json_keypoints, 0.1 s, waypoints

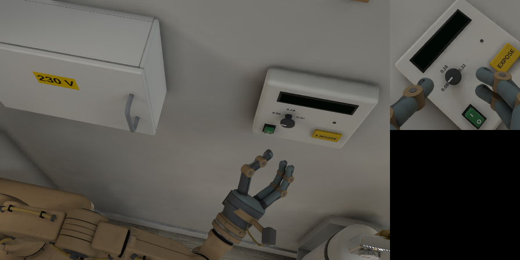R 224 -506 1392, 82 -42 39, 0 -69 -73, 39, tips 0 -28 122, 10 26 123, -10 26 123. Camera -64 -421 2108, 41 8 -91, 20 -98 0
{"arm": {"points": [126.2, -455.8, 1344.2, 224.4, -485.8, 1413.1, 224.2, -526.6, 1370.0], "thumb": [0.0, -27.6, 122.1], "index": [9.7, 26.1, 123.0], "middle": [-9.7, 26.1, 123.0]}}

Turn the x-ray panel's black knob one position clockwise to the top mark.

{"arm": {"points": [167.8, -459.0, 1351.6, 266.0, -490.8, 1418.4, 265.8, -527.8, 1379.5], "thumb": [0.0, -24.6, 122.1], "index": [9.7, 23.6, 123.0], "middle": [-9.7, 23.6, 123.0]}}
